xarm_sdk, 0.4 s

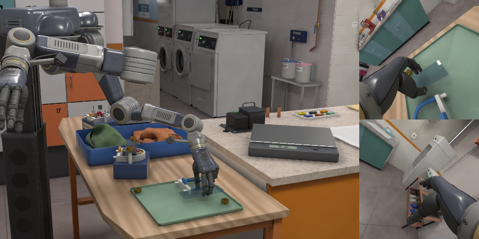R 82 -629 424, 0 -34 -94, 14 -93 34, 96, tips 15 -12 123, 21 106 124, 4 106 125, -13 107 122, -28 104 102. L 524 -85 42, 0 0 -100, -42 91 0, 46, tips 15 -15 124, 24 -77 125, 7 -77 125, -10 -40 59, -21 -40 53. Base. Camera 451 -1596 699, 0 97 -26, 100 1 1
right.set_servo_cartesian([82.2, -628.6, 424.3, 160.3, 2.6, 7.6])
right.set_gripper_position(850)
right.move_thumb(15.0, -12.0, 123.1)
right.move_index(21.1, 105.7, 124.2)
right.move_middle(4.0, 106.3, 125.3)
right.move_ring(-12.5, 106.7, 121.6)
right.move_little(-28.1, 104.4, 102.2)
left.set_servo_cartesian([524.5, -85.1, 42.2, 180.0, 0.1, -155.0])
left.set_gripper_position(409)
left.move_thumb(14.9, -15.4, 124.4)
left.move_index(23.8, -76.5, 125.4)
left.move_middle(6.6, -76.6, 125.2)
left.move_ring(-9.8, -40.4, 58.6)
left.move_little(-21.1, -40.2, 53.2)
base.move(0.0, 0.0, 0.0)

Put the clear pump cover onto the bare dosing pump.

right.set_servo_cartesian([82.6, -628.8, 424.1, 160.3, 2.6, 7.6])
left.set_servo_cartesian([525.0, -85.0, 48.5, 179.9, 0.1, -155.0])
left.set_gripper_position(280)
left.move_thumb(15.7, -24.2, 123.4)
left.move_index(23.2, -72.6, 124.3)
left.move_middle(6.5, -72.0, 124.3)
left.move_ring(-10.0, -40.9, 57.4)
left.move_little(-21.1, -41.1, 51.4)
base.move(-0.2, 0.2, 0.0)
